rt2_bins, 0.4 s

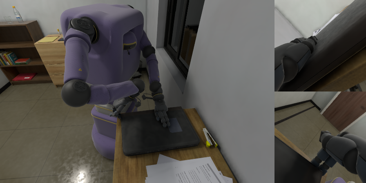R 260 -325 18, -3 -2 -100, -88 -47 4, 0, tips 44 84 67, 26 42 108, 7 42 108. L 471 -252 -25, 24 -37 -90, -52 74 -44, 25, tips 46 -89 63, 26 -130 84, 7 -130 84. Camera 551 -751 569, -31 73 -61, 93 38 -3

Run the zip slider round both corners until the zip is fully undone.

0 133 120 128 126 129 128 255 128 128 128 128 127 127 128 127 127 128 128 128 128 128 128 225 128 128 128 128 128 128 128 128 128
